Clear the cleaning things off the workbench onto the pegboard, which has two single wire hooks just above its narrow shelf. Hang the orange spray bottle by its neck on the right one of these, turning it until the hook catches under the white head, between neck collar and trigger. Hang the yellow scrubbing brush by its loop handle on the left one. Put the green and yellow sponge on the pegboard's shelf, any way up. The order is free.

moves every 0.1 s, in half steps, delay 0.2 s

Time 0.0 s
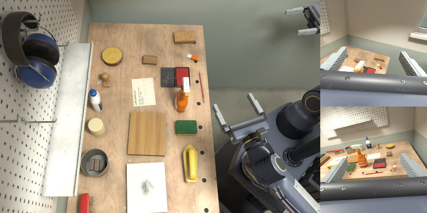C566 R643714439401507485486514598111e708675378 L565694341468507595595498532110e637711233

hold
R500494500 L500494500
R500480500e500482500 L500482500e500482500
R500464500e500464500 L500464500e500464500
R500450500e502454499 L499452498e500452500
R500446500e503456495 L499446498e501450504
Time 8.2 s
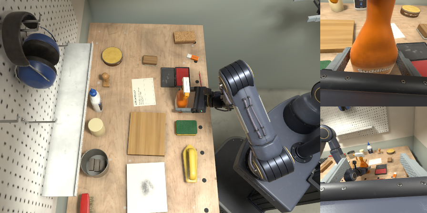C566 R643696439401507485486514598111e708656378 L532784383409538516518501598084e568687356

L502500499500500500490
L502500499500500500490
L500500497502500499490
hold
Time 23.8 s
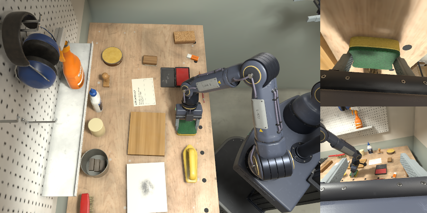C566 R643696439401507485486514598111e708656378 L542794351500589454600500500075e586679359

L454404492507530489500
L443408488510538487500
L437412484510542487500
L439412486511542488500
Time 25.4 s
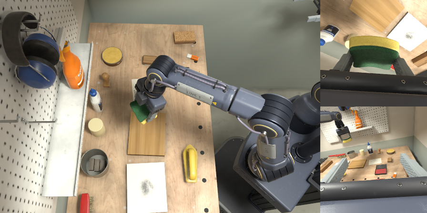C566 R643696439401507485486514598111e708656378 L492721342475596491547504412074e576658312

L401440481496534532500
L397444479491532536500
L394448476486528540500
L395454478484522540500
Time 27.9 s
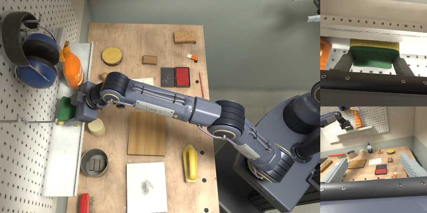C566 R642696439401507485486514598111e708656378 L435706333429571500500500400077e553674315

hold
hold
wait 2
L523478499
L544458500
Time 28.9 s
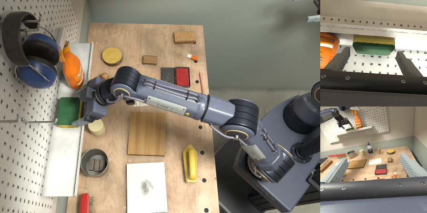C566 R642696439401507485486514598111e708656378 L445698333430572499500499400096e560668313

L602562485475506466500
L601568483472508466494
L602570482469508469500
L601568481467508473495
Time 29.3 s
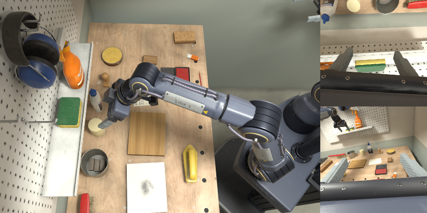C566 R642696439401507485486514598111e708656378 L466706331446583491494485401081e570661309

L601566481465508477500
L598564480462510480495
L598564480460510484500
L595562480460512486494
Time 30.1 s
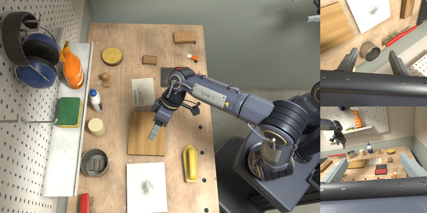C566 R642696439401507485486514598111e708656378 L506733325464580452472442424060e582655306

L588558484459520503500
L588558487460522505495
L586556488462524508500
L586554488462526511495
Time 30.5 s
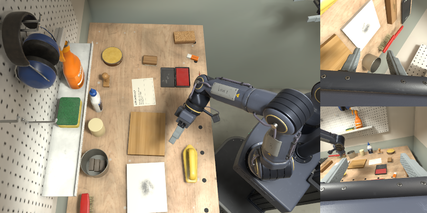C566 R643696439401507485486514598111e708656378 L525746322454562436464421450050e586655314

L585554486463528512500
L585558489465528514497e568558641
L573568491469526513500
L559576492478520511500
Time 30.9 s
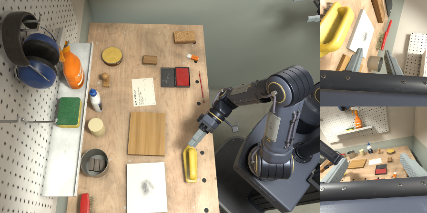C566 R643696439401507485486514598111e708656378 L543757320437538433464408482042e594660335

L533578493488510505500
L512570495496502501500
L500544497
hold
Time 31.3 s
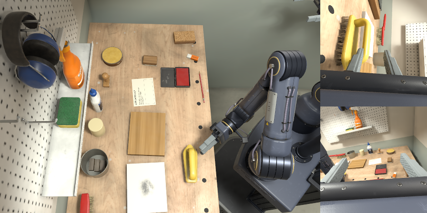C566 R643696439401507485486514598111e708656378 L553773319426523437470405500042e607680364

hold
hold
hold
hold
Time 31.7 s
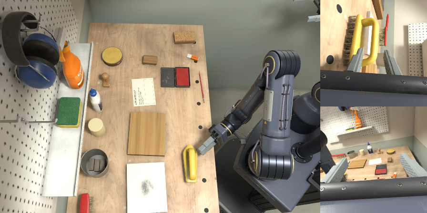C566 R643696439401507485486514598111e708656379 L553776320427524436469405500042e606686369

L497500497
L496500495
hold
hold
hold
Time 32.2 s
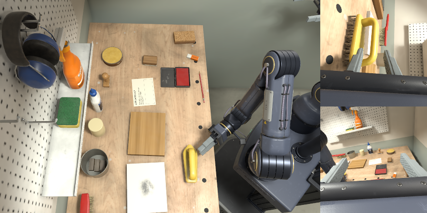C566 R643696439401507485486514598111e708656379 L553776319427524436469405500042e606686368

L484504484
L468508472
L457512461
L455514462502502499500
L462512467
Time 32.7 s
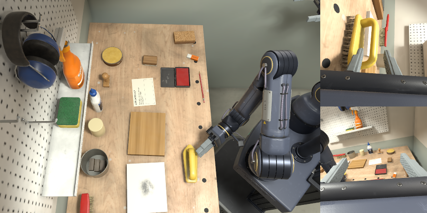C566 R643696439401507485486514598111e708656379 L550777317427524436469405500042e604688370

L473508473
L486504483500500500500
hold
hold
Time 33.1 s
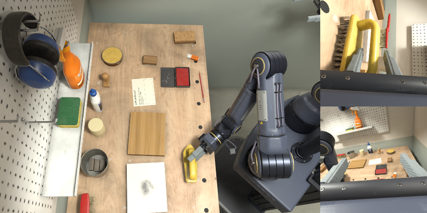C566 R643696439401507485486514598111e708656379 L542780310427524437469405500042e599693372

L502500499500500500460
L499500498500500500460
L499500498500500500460
L500500497500500500466
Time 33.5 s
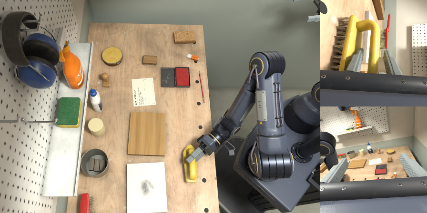C566 R643696439401507485486514598111e708656379 L541780309427524437469405500041e598694373

hold
hold
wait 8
L502472496
L499440498
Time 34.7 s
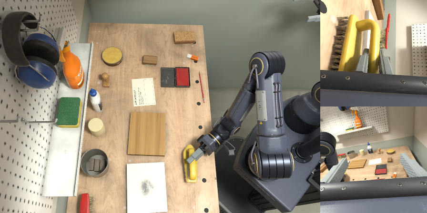C566 R643696439401507485486514598111e708656379 L541780309426524437469405500019e598694373

L481414503500502500500
L461408506497504500500
L437416511496506501500
L419426518493508501500
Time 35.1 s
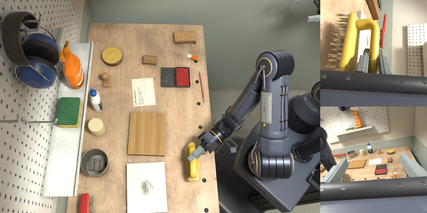C566 R643696439401507485486514598111e708656379 L539769310426524437469405500017e600681364

L409430519490510503500
L408428517487512503500
L411428515485510504500
L412426513484510506500
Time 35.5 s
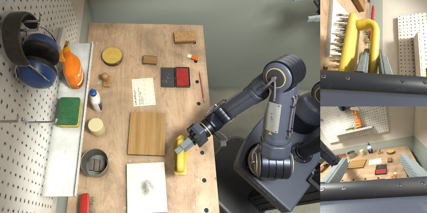C566 R643696439401507485486514598111e708656379 L524753313423522440469405506017e596667349

L414422512482510507500
L415418511478510508500
L417416507476510509500
L420414504475508511500
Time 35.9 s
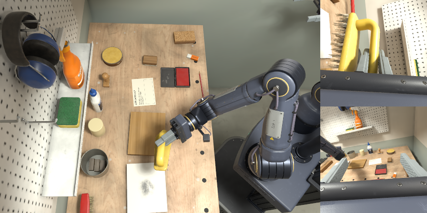C566 R643696439401507485486514598111e708656379 L505738316419513443472406519017e593663341

L423410504472506510500
L426408505469506510500
L427406503466504510500
L430406501466502510500e482514515
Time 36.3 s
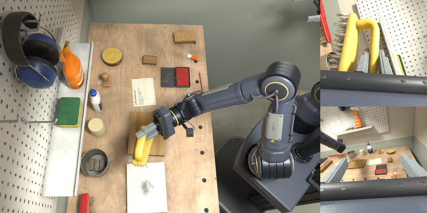C566 R642696439401507485486514598111e708656379 L488720316416498446478410537017e589663339

L432400502464502510500e481518518
L436398501461500509500e477518516
L440400503459498511500
L440398503456496510500
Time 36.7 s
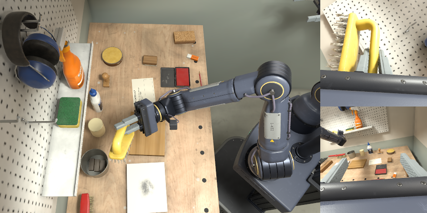C566 R642696439401507485486514598111e708656379 L473700316416480450484420558017e585665341

L443398503454494510500
L449400504456492510500
L457416505462494508500
L470440504471496506500
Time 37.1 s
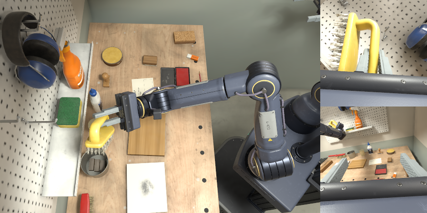C566 R642696439401507485486514598111e708656378 L460679316419461456486441579017e579669344

L484466503
hold
L503498500498500501500
hold
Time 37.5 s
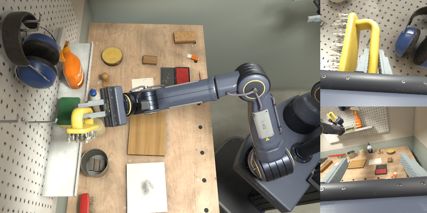C566 R642696439401507485486514598111e708656378 L453665317423449463485458589017e573673345

hold
L480498498500498500500
L459500501
L446502501500498500500
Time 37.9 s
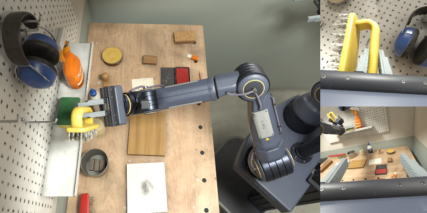C566 R642696439401507485486514598111e708656378 L453665317423448463485459590017e573673345

L445500499
L446498498
L449500498
L459508498
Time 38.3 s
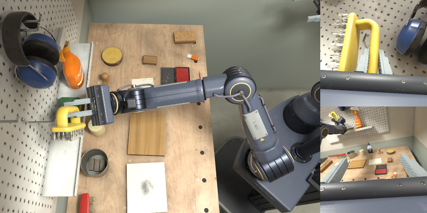C566 R642696439401507485486514598111e708656378 L443666317424448462483458589017e564679345

L472516495
L485520494
L493520495
L500514497
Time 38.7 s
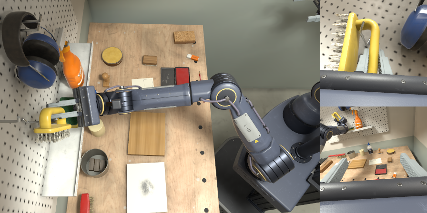C566 R642696439401507485486514598111e708656378 L434668317423448462483459589017e556685343

L503504497
hold
hold
hold
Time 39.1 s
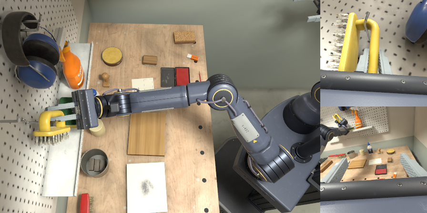C566 R642696439401507485486514598111e708656378 L433671316423448462484458589017e555687343

hold
L503496500
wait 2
L503496497
hold
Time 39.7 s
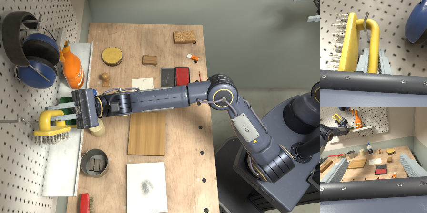C566 R642696439401507485486514598111e708656378 L433671317423448462484458589017e555687343

hold
L502502496
L502504496
L502504496
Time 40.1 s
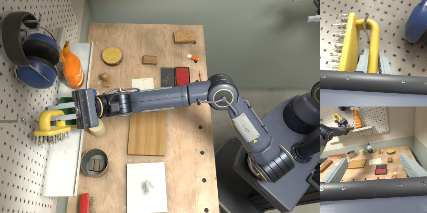C566 R642696439401507485486514598111e708656378 L433670317423448462484458589017e555686343

L502504496
L502498499
hold
hold
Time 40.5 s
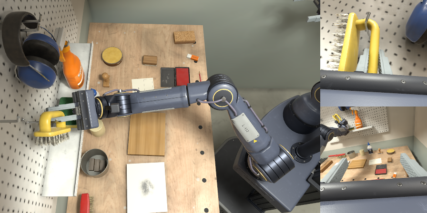C566 R642696439401507485486514598111e708656378 L433671316423448462484459590017e555687344

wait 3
L503498497500500500522
hold
hold
L502498499
hold
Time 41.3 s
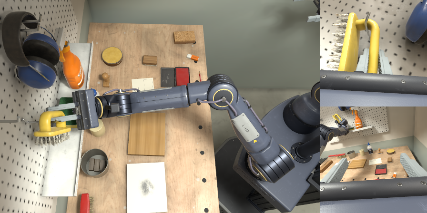C566 R642696439401507485486514598111e708656378 L433671316423448462483459589018e555687343

hold
L504502499
L521512506
L540522516500500500503
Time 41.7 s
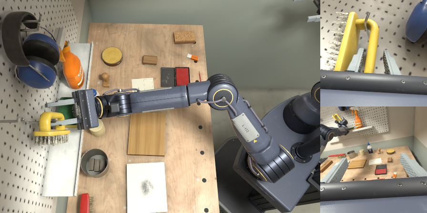C566 R642696439401507485486514598111e708656378 L433671316423448462483459590039e555687343

L559532524
L570536525500500500523
L579532520
L588524515501500502539
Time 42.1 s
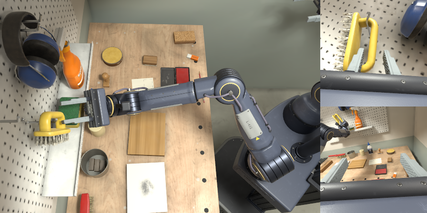C566 R642696439401507485486514598111e708656378 L442677321423449462484459590046e560685348

L599516509501498502500
L598510504500498500534
L585508502
L567506499
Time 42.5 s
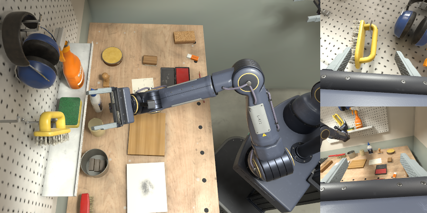C566 R642696439401507485486514598111e708656378 L460682325423448462484459590098e574679353

L537502498
hold
L502500496
hold
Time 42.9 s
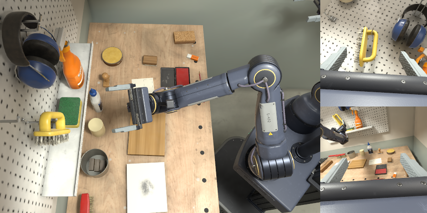C566 R643696439401507485486514598111e708656378 L472683325423448462484459590110e584674353

hold
hold
hold
hold
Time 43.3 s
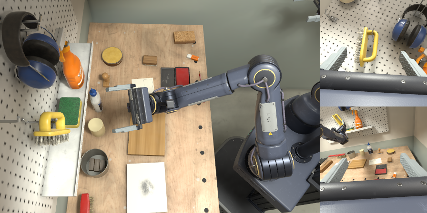C566 R643696439401507485486514598111e708656378 L472683325423448462483459590110e585674354

hold
hold
hold
hold
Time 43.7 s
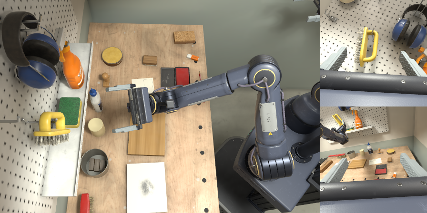C566 R643696439401507485486514598111e708656378 L472683325423448462483459590110e585674354

done
